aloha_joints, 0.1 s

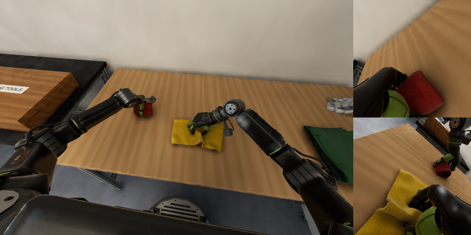R joints 43 26 -51 87 75 -71 -47, 464 -44 819, 0 3 -100, 4 100 3, 34, tips 15 27 123, 21 75 125, 4 77 125, -12 75 122, -28 77 110. L joints 44 45 -55 91 30 -65 53, 569 275 819, 1 0 -100, -99 -17 -1, 73, tips 15 -7 126, 20 -93 128, 4 -95 126, -13 -94 122, -27 -93 108. Torso joints 428. Base. Head 9 52. Camera 97 12 1390, 61 9 -78, 15 -99 0
[0.775, 0.782, -0.962, 1.587, 0.528, -1.128, 0.920, 0.76, 0.015, -0.007, 0.126, 0.020, -0.093, 0.128, 0.004, -0.095, 0.126, -0.013, -0.094, 0.122, -0.027, -0.093, 0.108, 0.756, 0.454, -0.894, 1.520, 1.315, -1.237, -0.824, 0.35, 0.015, 0.027, 0.123, 0.021, 0.075, 0.125, 0.004, 0.077, 0.125, -0.012, 0.075, 0.122, -0.028, 0.077, 0.110, 0.428, 0.000, 0.000, 0.000, 0.149, 0.900]

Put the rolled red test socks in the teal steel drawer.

[0.776, 0.781, -0.962, 1.585, 0.530, -1.128, 0.918, 0.82, 0.015, -0.002, 0.125, 0.021, -0.098, 0.127, 0.004, -0.096, 0.126, -0.013, -0.094, 0.122, -0.027, -0.095, 0.107, 0.754, 0.453, -0.896, 1.516, 1.313, -1.236, -0.826, 0.60, 0.015, 0.009, 0.124, 0.021, 0.084, 0.125, 0.004, 0.082, 0.125, -0.012, 0.082, 0.122, -0.028, 0.085, 0.109, 0.428, 0.000, 0.000, 0.000, 0.148, 0.900]
